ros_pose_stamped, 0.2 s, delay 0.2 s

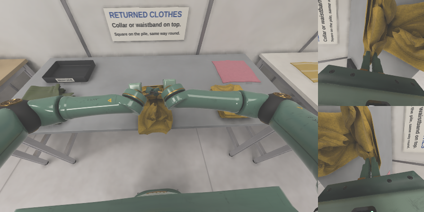R 555 -71 168, 79 2 -62, 62 2 79, 5. L 547 64 163, 78 1 -62, -62 -2 -78, 8. Base. Head -4 52. Camera 135 -5 586, 61 -4 -79, -7 -100 0
right_pose: {position: {x: 0.5554, y: -0.0715, z: 0.1681}, orientation: {x: 0.625, y: 0.647, z: 0.312, w: 0.305}}
right_gripper: {position: 0.0046}
left_pose: {position: {x: 0.5472, y: 0.0640, z: 0.1629}, orientation: {x: -0.645, y: 0.629, z: -0.308, w: 0.308}}
left_gripper: {position: 0.0079}
base: {forward: 0.0000, left: 0.0000, turn_left: 0.000}
head: {pan: -0.070, tilt: 0.907}

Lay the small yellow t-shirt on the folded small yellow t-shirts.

right_pose: {position: {x: 0.5175, y: -0.0726, z: 0.1404}, orientation: {x: 0.607, y: 0.629, z: 0.349, w: 0.338}}
right_gripper: {position: 0.0000}
left_pose: {position: {x: 0.5100, y: 0.0631, z: 0.1357}, orientation: {x: -0.626, y: 0.613, z: -0.339, w: 0.343}}
left_gripper: {position: 0.0063}
base: {forward: -0.0002, left: 0.0000, turn_left: 0.000}
